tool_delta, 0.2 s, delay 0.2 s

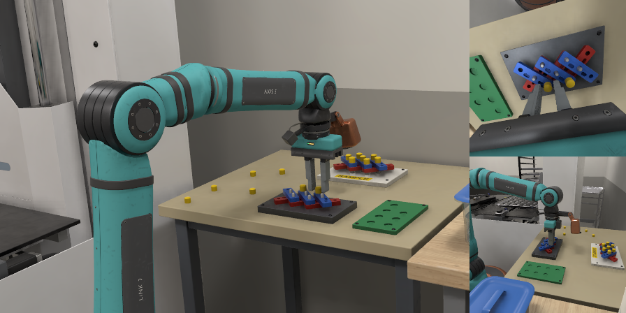R 155 493 1571, 0 100 0, -81 0 59, 24. Camera 549, -2 25 97, 100 8 0

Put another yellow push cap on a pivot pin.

R498512487500500500500
